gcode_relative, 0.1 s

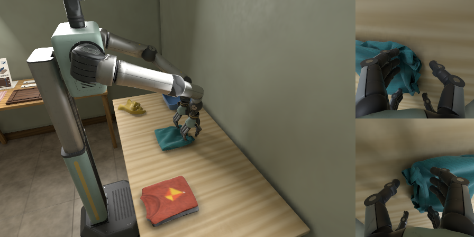R 566 -86 52, -10 4 -99, -100 0 10, 66, tips 0 -43 145, 23 41 147, 0 41 147, -23 41 146. L 564 51 51, -9 -4 -99, 100 -1 -9, 65, tips 0 42 145, 23 -40 147, 0 -40 147, -23 -40 147. Base. Camera 134 -1022 897, 28 77 -57, 94 -34 0

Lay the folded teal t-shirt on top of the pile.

T1 G91 G1 X-2.5 Y-0.3 Z-3.9 A-0.3 B-0.1 C0.2 S67.3
T2 G91 G1 X-3.3 Y-1.6 Z-3.3 A0.4 B-0.5 C0.0 S61.4
T2 M100 (thumb) 0.0 3.0 0.0
T2 M100 (index) 0.0 -1.0 0.0
T2 M100 (middle) 0.0 -1.0 0.0
T2 M100 (ring) 0.0 -1.0 0.0
